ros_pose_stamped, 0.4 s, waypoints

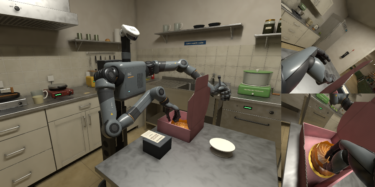R 368 76 86, 0 0 -100, 73 68 0, 14, tips 17 32 124, 25 62 125, 6 62 125, -14 62 121. L 600 275 255, -43 -90 -9, -90 43 1, 47, tips 17 -15 124, 26 -78 125, 6 -79 125, -15 -79 121. Base. Camera 727 -779 512, -56 78 -26, 81 58 -1
right_pose: {position: {x: 0.3684, y: 0.0759, z: 0.0863}, orientation: {x: 0.400, y: 0.917, z: 0.001, w: 0.001}}
right_gripper: {position: 0.0143}
right_thumb: {thumb_x: 0.0168, thumb_y: 0.0316, thumb_z: 0.1238}
right_index: {index_x: 0.0249, index_y: 0.0623, index_z: 0.1246}
right_middle: {middle_x: 0.0056, middle_y: 0.0624, middle_z: 0.1246}
right_ring: {ring_x: -0.0139, ring_y: 0.0622, ring_z: 0.1211}
left_pose: {position: {x: 0.6003, y: 0.2753, z: 0.2546}, orientation: {x: 0.397, y: -0.622, z: 0.357, w: 0.573}}
left_gripper: {position: 0.0471}
left_thumb: {thumb_x: 0.0172, thumb_y: -0.0150, thumb_z: 0.1236}
left_index: {index_x: 0.0264, index_y: -0.0784, index_z: 0.1249}
left_middle: {middle_x: 0.0056, middle_y: -0.0788, middle_z: 0.1247}
left_ring: {ring_x: -0.0155, ring_y: -0.0792, ring_z: 0.1211}
base: {forward: 0.0000, left: 0.0000, turn_left: 0.000}

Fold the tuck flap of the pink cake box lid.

right_pose: {position: {x: 0.3687, y: 0.0765, z: 0.1322}, orientation: {x: 0.399, y: 0.917, z: 0.000, w: 0.002}}
right_thumb: {thumb_x: 0.0170, thumb_y: 0.0316, thumb_z: 0.1238}
right_index: {index_x: 0.0246, index_y: 0.0624, index_z: 0.1246}
right_middle: {middle_x: 0.0056, middle_y: 0.0625, middle_z: 0.1246}
right_ring: {ring_x: -0.0134, ring_y: 0.0618, ring_z: 0.1211}
left_pose: {position: {x: 0.6005, y: 0.2753, z: 0.2565}, orientation: {x: 0.397, y: -0.622, z: 0.358, w: 0.572}}
left_thumb: {thumb_x: 0.0172, thumb_y: -0.0147, thumb_z: 0.1236}
left_index: {index_x: 0.0267, index_y: -0.0779, index_z: 0.1248}
left_middle: {middle_x: 0.0056, middle_y: -0.0792, middle_z: 0.1246}
left_ring: {ring_x: -0.0158, ring_y: -0.0793, ring_z: 0.1211}
